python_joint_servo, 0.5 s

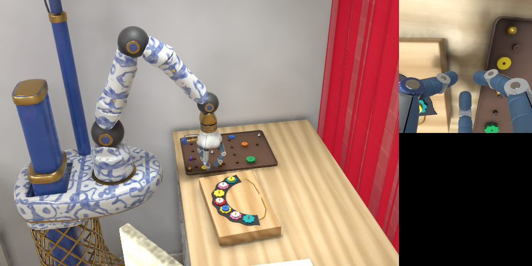R joints 5 15 4 128 -2 37 -65, 410 -7 911, 1 -1 -100, 41 91 0, 25, tips 0 -20 146, 18 10 147, -18 10 146. Torso joints 521. Base. Camera 245 -1366 1871, 8 85 -52, 99 -12 -4
arm.servo_j([0.087, 0.262, 0.077, 2.225, -0.041, 0.648, -1.126])
arm.gripper.move(0.025)
arm.move_thumb(0.000, -0.020, 0.146)
arm.move_index(0.018, 0.010, 0.147)
arm.move_middle(-0.018, 0.010, 0.146)
torso.move(0.521)
base.move(0.000, 0.000, 0.000)

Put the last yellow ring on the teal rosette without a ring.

arm.servo_j([-0.082, 0.297, 0.101, 2.263, -0.042, 0.575, -0.816])
arm.move_index(0.018, 0.010, 0.146)
arm.move_middle(-0.018, 0.011, 0.146)
